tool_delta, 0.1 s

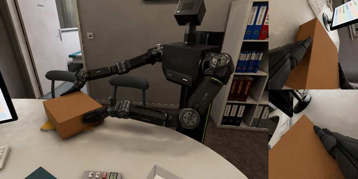R -408 448 869, 27 32 -91, -87 48 -9, 28, tips 50 86 62, 23 122 78, 4 131 84, -15 123 80, -34 104 70. L -225 421 723, -62 -8 78, 66 -58 47, 27, tips 47 -87 63, 23 -121 81, 6 -132 82, -13 -122 82, -34 -105 70. Camera 545, 0 40 91, 100 1 0

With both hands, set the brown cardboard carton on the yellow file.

R500495517504501499486t493503500i503488512m503490511r505490509l503493507 L494504513493499504486t501500500i501497494m503531524r498509509l500500500
